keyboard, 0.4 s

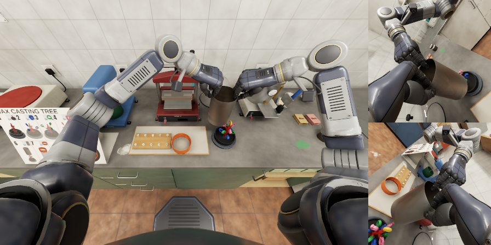R 209 326 372, -18 95 27, -98 -20 6, 0, tips 15 42 124, 17 53 125, 7 45 63, -10 43 56, -22 42 51. L 110 324 383, 22 95 23, -97 19 16, 0, tips 15 -40 124, 17 -51 125, 7 -45 63, -10 -41 57, -22 -41 51. Base. Head 0 53. Camera 641, 0 80 60, 100 0 0

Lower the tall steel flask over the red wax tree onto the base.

R> d48 r14 s10 e2 L> d48 r14 s6 e2 middle 0 -1 -1 ring 0 -2 -1
